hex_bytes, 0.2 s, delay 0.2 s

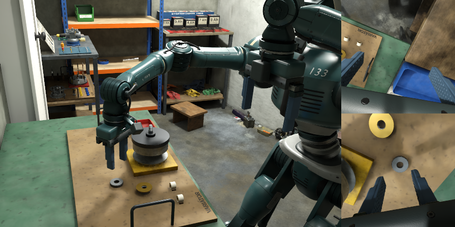R -133 507 802, -1 100 1, -50 0 -86, 44. L 207 274 628, -1 100 -1, 48 0 -88, 110. Base. Camera 599, 1 41 91, 100 -4 0

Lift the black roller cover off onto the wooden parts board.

82365E6E1801824811992800800800800800800000800800800
